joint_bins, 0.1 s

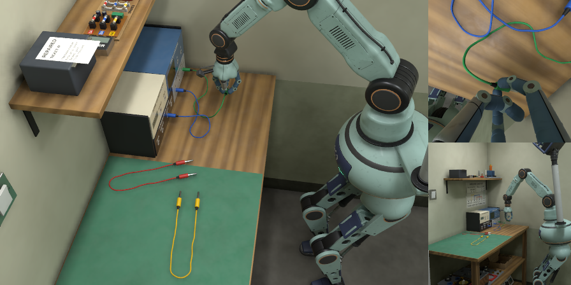R joints 34 36 99 4 39 69, 406 -303 96, -2 -3 -100, -28 -96 3, 18, tips 0 28 102, 10 -1 141, -13 2 143. Torso joints 278. Base. Camera 537 906 1211, -4 -66 -75, -100 9 -2

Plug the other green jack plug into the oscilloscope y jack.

132 130 122 132 127 99 25 128 128 128 128 128 128 128 128 128 128 128 128 128
